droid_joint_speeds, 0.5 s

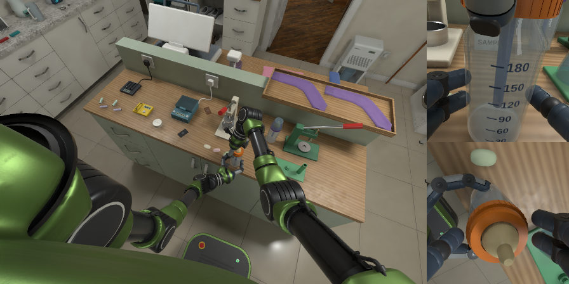R joints -28 35 54 25 -107 55, 569 74 136, 15 -6 -99, 90 -40 16, 63, tips 0 -41 145, 12 39 146, -12 39 146. L joints -8 -1 55 115 -48 -35, 565 75 48, 97 -18 -19, -18 -98 0, 50, tips 0 35 145, 12 -32 146, -12 -33 146. Torso joints 817. Base. Camera 99 25 948, 49 19 -85, 35 -94 0

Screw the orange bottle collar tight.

[-0.02, 0.05, -0.09, -0.21, -0.14, -0.52, 0.50, 0.000, 0.000, 0.000, 0.000, 0.000, 0.000, 0.000, 0.000, 0.000, 0.00, 0.00, 0.00, 0.00, 0.00, 0.00, 0.72, 0.000, 0.000, 0.000, 0.000, 0.000, 0.000, 0.000, 0.000, 0.000, 0.000, 0.000, 0.000, 0.000]
